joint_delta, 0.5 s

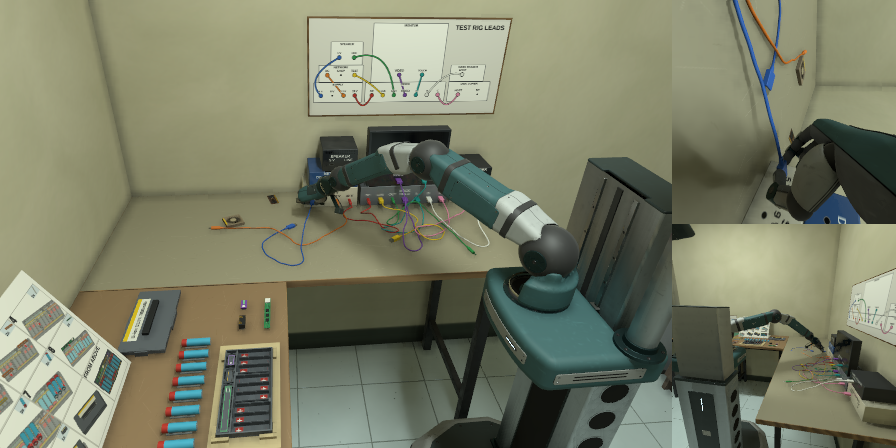R joints 55 67 56 2 -61, 505 -683 857, -16 -69 -71, 98 -19 -4, 5, tips 19 33 107, 19 59 108, 7 45 63. Torso joints 606. Base. Camera 598 764 1633, -10 -85 -51, -99 11 2

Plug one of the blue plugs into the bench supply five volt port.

R500538450511500496t501517491i503484490m500500500 B500500500
